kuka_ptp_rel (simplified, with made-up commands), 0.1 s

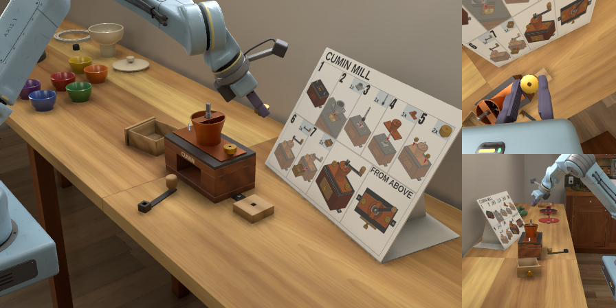R joints -22 44 -84 107 62 63 96, 543 -278 232, 52 -25 -82, -42 -91 1, 27. Torso joints 516. Base. Camera -143 -1069 672, 55 70 -45, 79 -61 1

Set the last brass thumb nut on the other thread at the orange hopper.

PTP_REL {A1 -0.03, A2 -0.16, A3 -0.06, A4 0.14, A5 0.00, A6 -0.02, A7 -0.14}
GRIP(0.4)
SET_base({forward 0.2, left 31.3, turn_left -0.02})
